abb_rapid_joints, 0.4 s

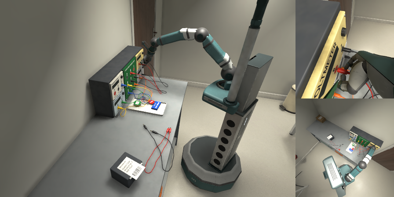R joints -22 39 73 46 108, 694 287 178, 22 71 -67, 29 -70 -65, 9, tips 16 30 106, 18 63 108, 6 44 63. Torso joints 620. Base. Camera -386 1242 857, 59 -56 -58, -69 -72 0
MoveAbsJ [-22.1,38.8,73.3,45.6,107.5], vmax, fine, tool0;
g_MoveTo 9.1;
Set_thumb [16.3,29.7,106.4];
Set_index [17.7,63.2,107.6];
Set_middle [6.3,44.4,63.5];
Set_torso [619.9];
Set_base [0.0,0.0,0.0];

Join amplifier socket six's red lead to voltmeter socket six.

MoveAbsJ [-22.0,37.5,75.5,44.7,107.4], vmax, fine, tool0;
g_MoveTo 8.7;
Set_thumb [17.3,29.7,106.3];
Set_index [17.3,64.1,107.6];
Set_middle [6.3,43.6,73.5];
Set_base [-0.2,0.0,0.0];
